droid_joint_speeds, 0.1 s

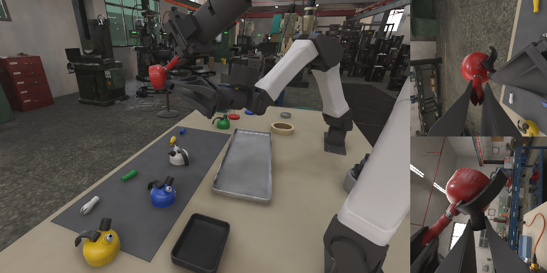R joints 47 34 101 -58 79 -100, 492 151 255, 51 83 22, 29 7 -95, 17. L joints 22 -4 84 47 108 100, 467 146 319, 81 0 -59, -58 5 -81, 17. Camera 178 583 363, 41 -81 -43, -89 -46 1

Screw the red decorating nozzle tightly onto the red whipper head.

[0.00, 0.00, -0.04, 0.00, 0.05, 0.01, 0.90, 0.02, 0.37, -0.71, 0.39, 0.00, -2.01, 0.80]
